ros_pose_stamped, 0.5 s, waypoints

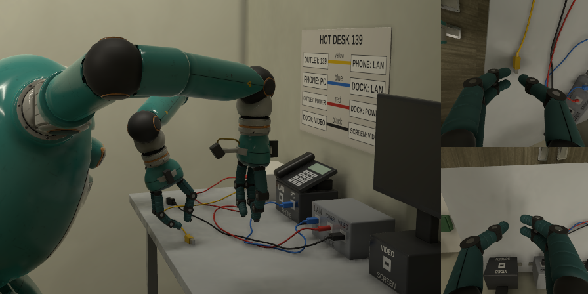R 416 -418 154, -1 0 -100, -2 100 1, 19, tips 0 -18 145, 12 17 147, -12 17 147. L 343 -129 64, 36 5 -93, 92 17 36, 13, tips 0 15 146, 12 -15 147, -12 -14 146. Base. Camera 24 -1525 471, 28 95 -17, 96 -28 0
right_pose: {position: {x: 0.4163, y: -0.4182, z: 0.1540}, orientation: {x: 0.008, y: -1.000, z: -0.002, w: 0.006}}
right_gripper: {position: 0.0186}
right_thumb: {thumb_x: 0.0000, thumb_y: -0.0185, thumb_z: 0.1454}
right_index: {index_x: 0.0115, index_y: 0.0174, index_z: 0.1466}
right_middle: {middle_x: -0.0115, middle_y: 0.0171, middle_z: 0.1468}
left_pose: {position: {x: 0.3434, y: -0.1293, z: 0.0640}, orientation: {x: 0.631, y: 0.754, z: 0.135, w: 0.122}}
left_gripper: {position: 0.0128}
left_thumb: {thumb_x: 0.0000, thumb_y: 0.0155, thumb_z: 0.1457}
left_index: {index_x: 0.0115, index_y: -0.0145, index_z: 0.1468}
left_middle: {middle_x: -0.0115, middle_y: -0.0144, middle_z: 0.1463}
base: {forward: 0.0000, left: 0.0000, turn_left: 0.000}

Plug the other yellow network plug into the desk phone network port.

right_pose: {position: {x: 0.4163, y: -0.4181, z: 0.1542}, orientation: {x: 0.008, y: -1.000, z: -0.002, w: 0.006}}
right_gripper: {position: 0.0191}
right_thumb: {thumb_x: 0.0000, thumb_y: -0.0189, thumb_z: 0.1455}
right_index: {index_x: 0.0115, index_y: 0.0176, index_z: 0.1470}
right_middle: {middle_x: -0.0115, middle_y: 0.0174, middle_z: 0.1469}
left_pose: {position: {x: 0.3454, y: -0.1083, z: 0.0265}, orientation: {x: 0.637, y: 0.748, z: 0.136, w: 0.128}}
left_gripper: {position: 0.0127}
left_index: {index_x: 0.0115, index_y: -0.0144, index_z: 0.1468}
left_middle: {middle_x: -0.0115, middle_y: -0.0149, middle_z: 0.1467}
base: {forward: 0.0000, left: -0.0001, turn_left: 0.000}
